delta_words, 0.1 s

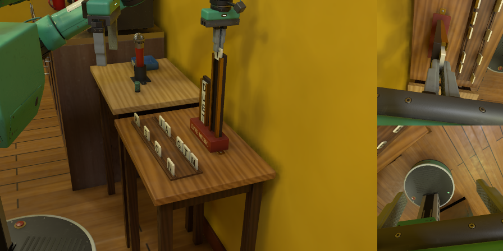R -178 278 877, 0 100 0, -4 0 -100, 110. L 101 369 1232, -1 100 1, -93 0 -37, 5. Base. Camera 725, 1 47 88, 100 -2 0

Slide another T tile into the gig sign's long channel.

R right 0 tipaway 0 L right 0 close 5 B500500500
